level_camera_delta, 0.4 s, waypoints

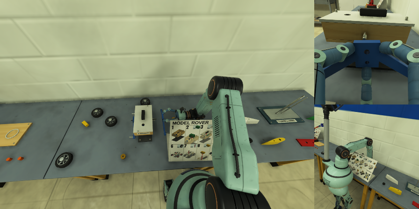R 49 646 394, -99 4 -12, -9 47 88, 43, tips 0 -29 147, 27 15 146, -25 14 146. Base. Camera 767, 0 78 62, 100 0 0

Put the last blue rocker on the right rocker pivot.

R479501498496504503486t500509497i493494497m507494497 B500500500
